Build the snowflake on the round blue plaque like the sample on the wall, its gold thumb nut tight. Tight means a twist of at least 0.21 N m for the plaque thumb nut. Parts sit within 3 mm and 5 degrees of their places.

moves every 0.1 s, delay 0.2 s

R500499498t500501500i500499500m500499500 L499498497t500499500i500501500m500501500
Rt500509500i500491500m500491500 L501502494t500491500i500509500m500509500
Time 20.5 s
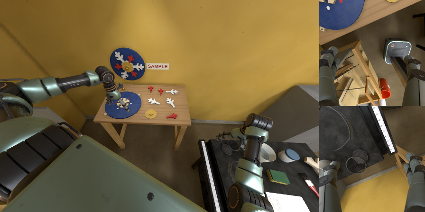C549 R611660313500600500411500546126t500425646i512574647m488574647e575621244 L435632363500600500589500454126t500575645i512426647m488426647e383558305 E527550

R500499499500501500500t500512500i500488500m500488500 L505507489498501499500t500488500i500512500m500512500
R499499499500503500500t500511500i500489500m500489500 L513518475495503496500t500489500i500511500m500511500
R498499500500505500500t500508499i500490499m500490499 L522531457492504494500t500491500i500511500m500511500
R497499499500506500500t500507500i500489500m500489500 L528538443490505492500t500493500i500511500m500511500
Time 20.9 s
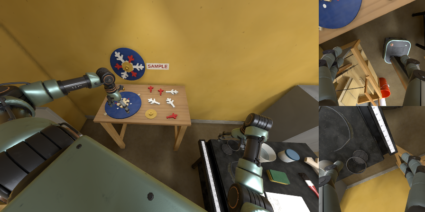C549 R610660313500600500412500547112t500435646i512564647m488564647e575620244 L437635360502600497588497453113t500566646i512436647m488436647e382561304 E527550

R497499499501507500500t500506500i500489500m500489500 L535539435489505490500t500494500i500511500m500511500
R497499499501508500500t500506500i500488500m500488500 L537534432489504489500t500494500i500511500m500511500
R497499499500508500500t500507500i500489500m500489500 L537527433489503489500t500494500i500511500m500511500
R497499500500507500500t500507500i500496500m500496500 L536520435490502489500t500493500i500511500m500511500
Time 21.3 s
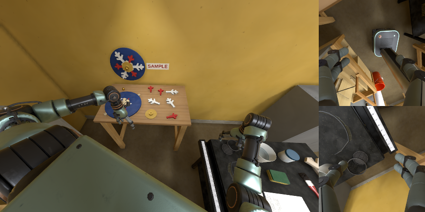C549 R609660313500600500416500554094t500442646i512553647m488553647e574621244 L448649339511598484584482449094t500558646i512447647m488447647e382575297 E527550

R497499500500507500500t500508500i500496500m500496500 L536515437490500488500t500492500i500511500m500511500
R497498500500508500500t500509500 L535509441491499489500t500491500i500512500m500512500
R496498500500508500500t500501500i500495500m500495500 L535504442491498489500t500491500i500512500m500512500
R496499500500507500500t500513499i500485498m500485498 L534499446491496489500t500491500i500512500m500512500
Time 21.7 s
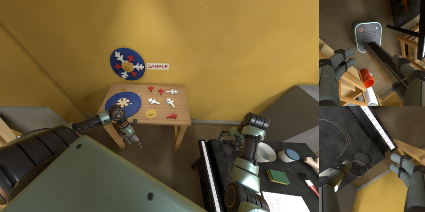C549 R608659314500600500422500563077t500450646i512545647m488545647e573621245 L464659312526592470578461451074t500550646i512459647m488459647e386595281 E527550

R496499499500507500500t500502500i500499500m500499500 L533496448490495489500t500491500i500513500m500513500
R497499499500508500500t500509499i500495499m500495499 L532492452491494490500t500489500i500506500m500506500
R497498499500508500500t500497500i500507501m500507501 L531490456491493490500t500488500i500506500m500506500
R497499500500508500500 L530488460491492491500t500487500i500504500m500504500
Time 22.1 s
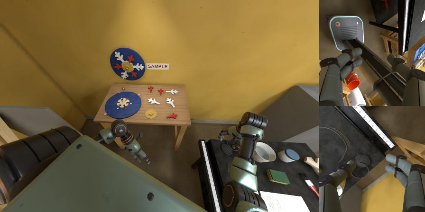C549 R606659314500600500431501572060t500459646i512536646m488536646e571621246 L480659286544580459572441463046t500538646i512475647m488475647e394609260 E527550

R496499500500508500500 L529486464490491492500t500497499i500502499m500502499
R496499500500507500500 L527485468490490493500t500490496i500510497m500510497
R496498500501507500500 L525484471490489493500t500495500i500501500m500501500
R496498500501507500500 L523485474489489494500t500490498i500506499m500506499
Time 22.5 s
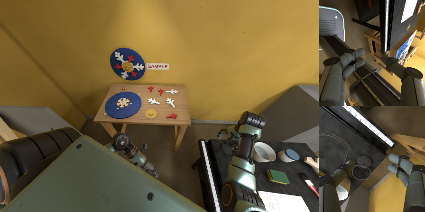C549 R604659315500600499440501580067t500457646i512541647m488541647e570621246 L493653270559567455567428481031t500527646i512479647m488479647e407614237 E527550

R497498499500507500500 L520486479490490494500t500485496i500510497m500510497
R498499500500505500500 L516489485492492496500t500500501i500497501m500497501
R499499500500503500500 L509494491495495498500
R499499500 L503497496497498499500t500508503
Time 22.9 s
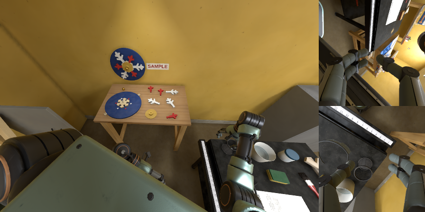C549 R603659315500600500449500586068t500457646i512542647m488542647e568621247 L503647260571555457562421502010t500514642i512487644m488487644e422611218 E527550

L500499498
hold
hold
hold
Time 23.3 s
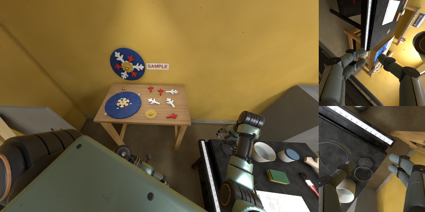C549 R603659315500600500450500587068t500457646i512542647m488542647e568621247 L505646259573552457561421507024t500521645i512480647m488480647e427610213 E527550

hold
hold
R499498498 L499499498
hold
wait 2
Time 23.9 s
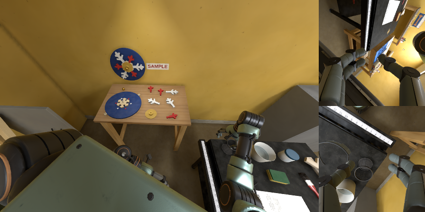C549 R603658315500600500450500587068t500457646i512542647m488542647e568621247 L505646259573553457561421507025t500521645i512480647m488480647e427610213 E527550

B501501500
B504506503
B509515508
B516527514
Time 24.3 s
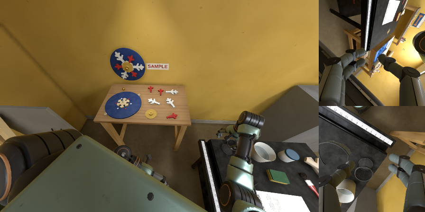C549 R603658315500600500450500587068t500457646i512542647m488542647e568621247 L505646259573553457561421507025t500521645i512480647m488480647e427610213 E527550

B523537518
B527544522
B530550525
B533555528
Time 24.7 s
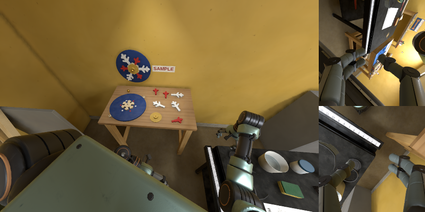C549 R602658316500600500450500587068t500457646i512542647m488542647e568621246 L504646259573553457561421507025t500521645i512480647m488480647e426610213 E527550

B534556529
B533556529
B531553527
B530549525
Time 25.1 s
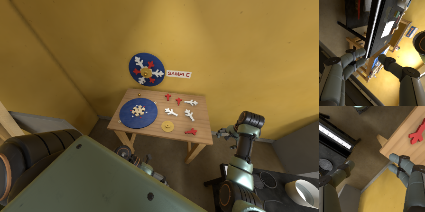C549 R603658315500600500450500587068t500457646i512542647m488542647e570621243 L505646258573553457561421507025t500521645i512480647m488480647e428610210 E527550

B526542522
B520533517
B515525513
B509514507
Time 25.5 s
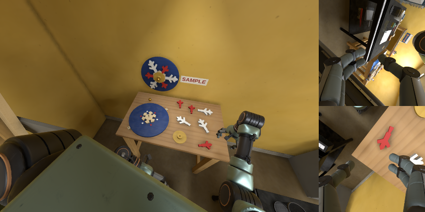C549 R603658314500600499450501587068t500457646i512542647m488542647e570621242 L505646258573552456560421507025t500521645i512480647m488480647e429609209 E527550

hold
hold
hold
hold
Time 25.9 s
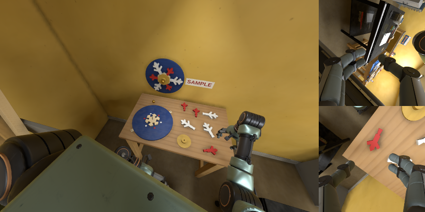C549 R603658314500600500450501587068t500457646i512542647m488542647e569621245 L505646257573552457561421507025t500521645i512480647m488480647e428609211 E527550

hold
hold
hold
hold
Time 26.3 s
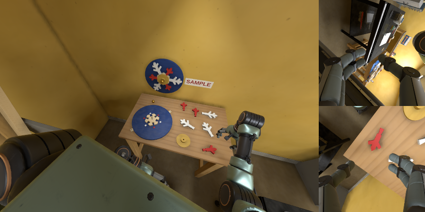C549 R603658315500600500450500587068t500457646i512542647m488542647e568621247 L505646259573553457561421507025t500521645i512480647m488480647e426610213 E527550

R500499497
hold
R500499499 E495499
E476495
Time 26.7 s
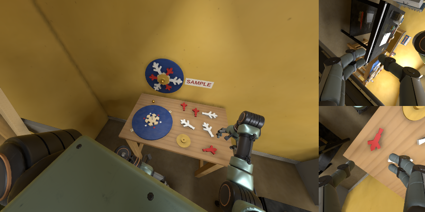C549 R603658315500600500450500587068t500457646i512542647m488542647e568621246 L505646258573553457561421507025t500521645i512480647m488480647e426610213 E527550

E445489
E410482
E383477
E367474
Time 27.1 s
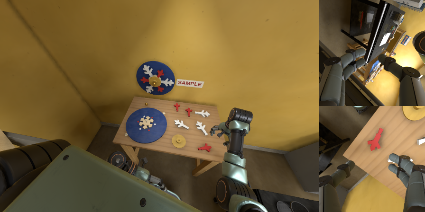C548 R591659327500600500439500579068t500457646i512542647m488542647e566621255 L501646258578552467559421515025t500521645i512480647m488480647e430610203 E520548

E367474
E381476
E410482
E446489
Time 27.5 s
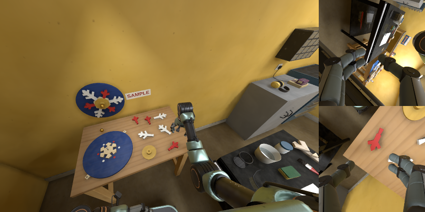C541 R528661359500600500407500536068t500457646i512542647m488542647e544624284 L487649253584553512543421543025t500521645i512480647m488480647e455612168 E489542

hold
hold
hold
R500499499
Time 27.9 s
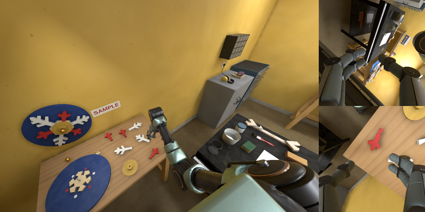C539 R496662361500600500401500512068t500457646i512542647m488542647e529625292 L482650249579552532531421553025t500521645i512480647m488480647e471613158 E475539

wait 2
R500506495
R499515491
R500527491500501500500
R500537493
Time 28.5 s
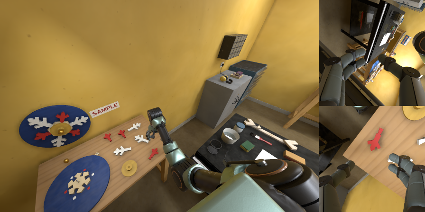C539 R495663360500600500401500512068t500457646i512542647m488542647e529625291 L482650248579552533531421553025t500521645i512480647m488480647e472613158 E474539

R500544496
R500546499
R501546500
R501541499
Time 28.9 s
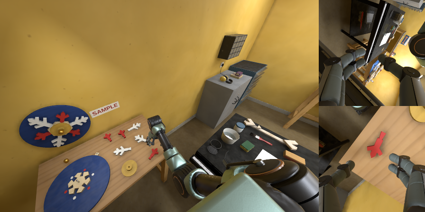C539 R494678358500600500401500512068t500457646i512542647m488542647e530627288 L482650249579552533531421553025t500521645i512480647m488480647e472613158 E474539

R501530499
R501519499
R501509499
hold
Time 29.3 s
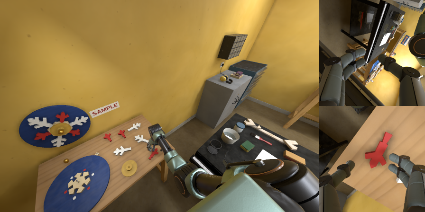C539 R494696357500600499401501513068t500457646i512542647m488542647e531627288 L482650248579553533531421553025t500521645i512480647m488480647e472613158 E474539

hold
hold
hold
R498504500
R496509501
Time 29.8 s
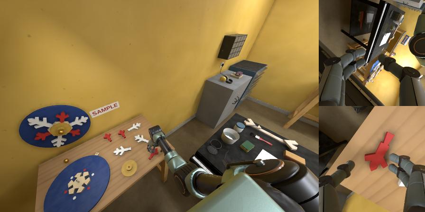C539 R495698358500600500401500513068t500457646i512542647m488542647e531627288 L482650248579552533531421553025t500521645i512480647m488480647e472613158 E474539

R495514502500499500500
R495517502t500503500i500497500m500497500
R497515501t500504500
R499511499t500503500
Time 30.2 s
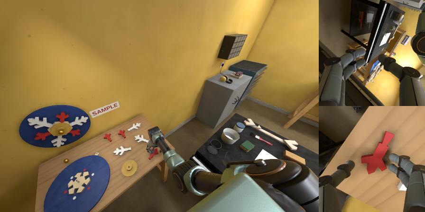C539 R493702358500600500401500512068t500457646i512542647m488542647e530626290 L482650248579553533531421553025t500521645i512480647m488480647e472613158 E474539

R500506499t500510500i500490500m500490500
Rt500505500i500496500m500496500
Rt500506499i500495499m500495499
Rt500511498i500491498m500491498
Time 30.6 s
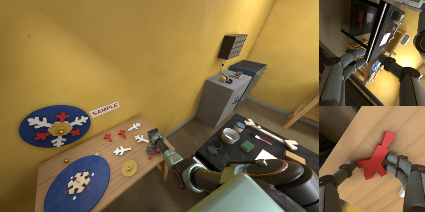C539 R492707359500600500401500512056t500463646i512536647m488536647e529624293 L482650248579552533531421553025t500521645i512480647m488480647e472613158 E474539

Rt500516496i500487497m500487497
R501498499
R501492499t500516496i500488498m500487498
R501484499500501500500
R502475499500507500500
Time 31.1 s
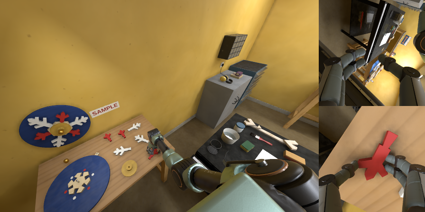C539 R492707359500600500401500512049t500467645i512533646m488533646e529624293 L482650248579552533531421553025t500521645i512480647m488480647e472613158 E474539

R505468499500515500500i500488498
R510469499500527500500
R514471499500540500500
R516482498500547500500
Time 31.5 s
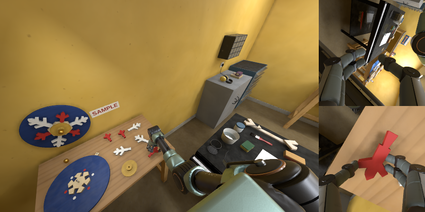C539 R493698359500600500402500522049t500467645i512533646m488533646e530626290 L482650248579552533531421553025t500521645i512480647m488480647e472613158 E474539

R517491499500550500500
R517497499500551500500
R517498499500551500500
R517499499500552500500
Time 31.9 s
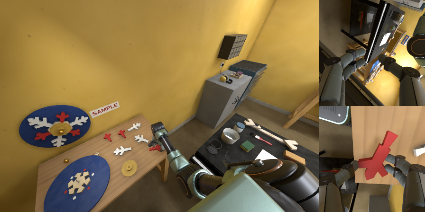C539 R498690358500600500429500571049t500467645i512533646m488533646e535628287 L482650248579552533531421553025t500521645i512480647m488480647e471613158 E474539

R518499499500551500500
R517499499500551500500
R517500498500551500500
R515500498500546500500
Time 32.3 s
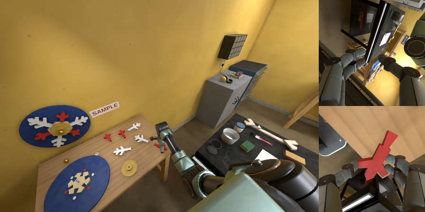C539 R507690358500600500506500600049t500467645i512533646m488533646e541630287 L482650248579552533531421553025t500521645i512480647m488480647e471613158 E474539

R514499499500540500500
R509499499500528500500
R505499499500515500500
R502499499501506500500
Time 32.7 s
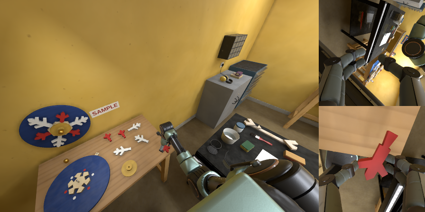C539 R513690358500600500567500574049t500467645i512533646m488533646e546631286 L482650248579553533531421553025t500521645i512480647m488480647e471613158 E474539

hold
hold
hold
hold
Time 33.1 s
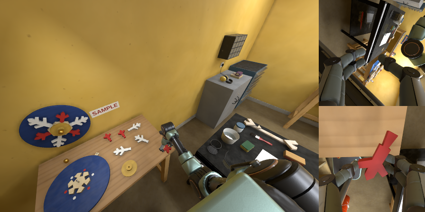C539 R514690358500600500577500564049t500467645i512533646m488533646e547631286 L482650248579553533531421553025t500521645i512480647m488480647e471613158 E474539

hold
R499498500
hold
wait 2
B500500502
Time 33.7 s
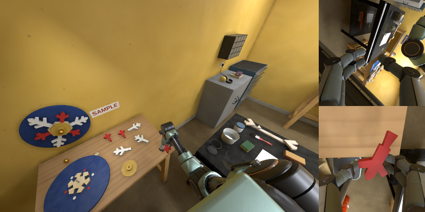C539 R514690358500600500577500564049t500467645i512533646m488533646e547631286 L482650248579553533531421553025t500521645i512480647m488480647e471613158 E474539

B500501509
B499501519
B498502529
B498502539
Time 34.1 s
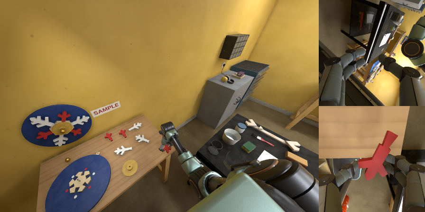C539 R514690358500600500577500564049t500467645i512533646m488533646e547631285 L481650248578553533531421553025t500521645i512480647m488480647e471613158 E474539

B498503548
B498503555
B497503562
B496504569
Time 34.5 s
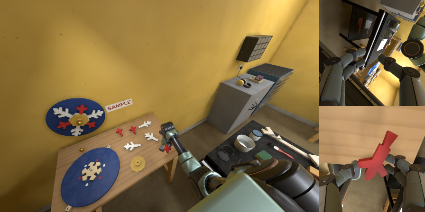C539 R514690358500600500577500564049t500467645i512533646m488533646e547631286 L482650248579553533531421553025t500521645i512480647m488480647e471613158 E474539

B496504574
B496505579
B496504581
B496504581
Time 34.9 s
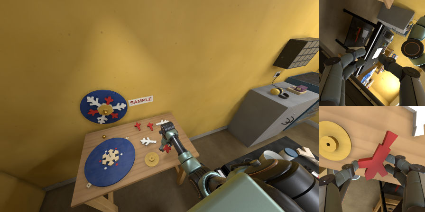C539 R514690358500600500577500564049t500467645i512533646m488533646e549631285 L482650248579553533531421553025t500521645i512480647m488480647e470613159 E474539

B496504583
B496505581
B497505578
B497504573
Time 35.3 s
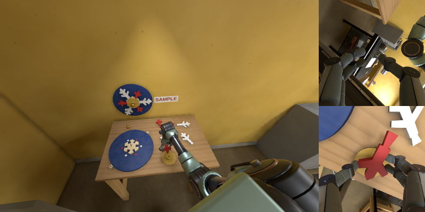C539 R514690358500600500577500564049t500467645i512533646m488533646e549631285 L482650248579553533531421553025t500521645i512480647m488480647e470613160 E474539

B497504569
B496503564
B497503556
B498502546
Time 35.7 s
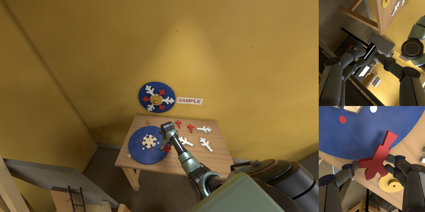C539 R514690358500600500577500564049t500467645i512533646m488533646e549631285 L482650248579552533531421553025t500521645i512480647m488480647e470613159 E474539

B499502537
B499502529
B499502519
hold
